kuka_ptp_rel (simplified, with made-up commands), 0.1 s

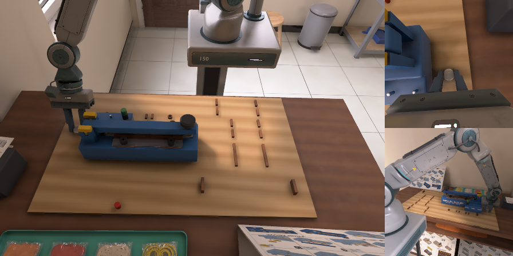R joints 63 53 11 90 27 26 -80, 481 -468 29, 42 -1 -91, -2 -100 0, 27. Torso joints 530. Base. Camera 978 -125 646, -63 2 -77, 0 100 3

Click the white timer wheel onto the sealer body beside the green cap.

PTP_REL {A1 -0.17, A2 -1.04, A3 -0.18, A4 0.36, A5 -0.12, A6 0.60, A7 0.50}
GRIP(16.0)
